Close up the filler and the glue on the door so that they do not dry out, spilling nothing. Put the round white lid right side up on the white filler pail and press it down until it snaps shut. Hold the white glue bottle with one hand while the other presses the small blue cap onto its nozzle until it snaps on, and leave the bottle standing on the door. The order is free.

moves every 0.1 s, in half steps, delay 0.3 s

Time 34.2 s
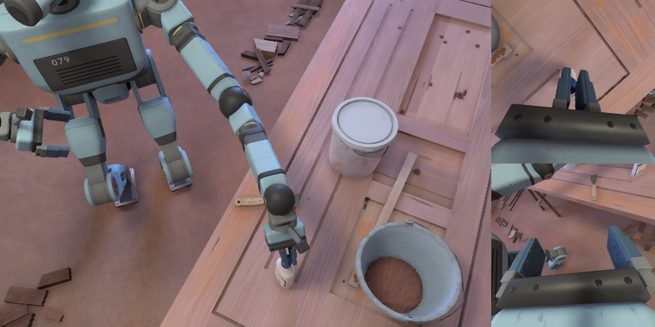C558 R384709405585549520516512402094e283765402 L522762338514581443403500477011e487744458

L500506500
hold
L500504500
hold
hold
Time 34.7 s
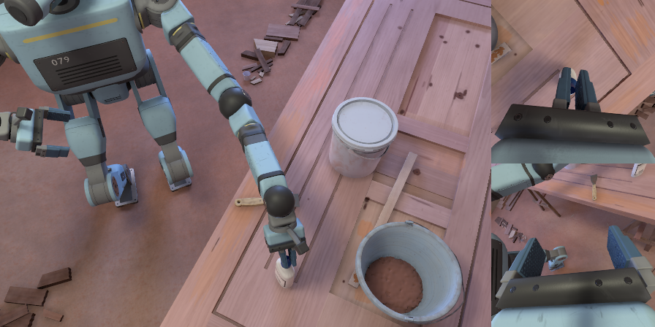C558 R383708405585549520516512402094e283765402 L522764338514581443403500477011e487744458

L500504500502500501519
hold
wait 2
L500496500498500499500
L500490500496502499500
L499490502494502500540
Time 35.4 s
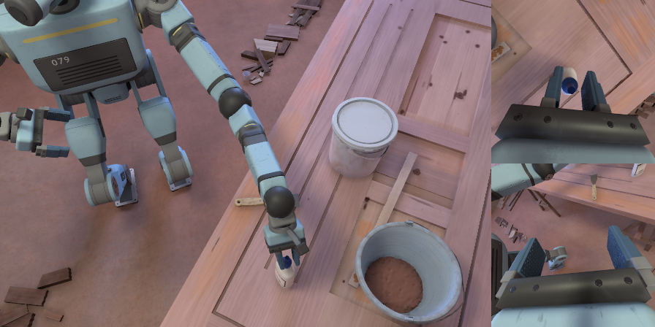C558 R384709405585549520516512402094e283765402 L522764338514582444403500477030e487744458

L499496510484500497540
L498506520475500494540
L497524530463502491524
L493540538453504490500e518612593
L491552543449504489500e505614600
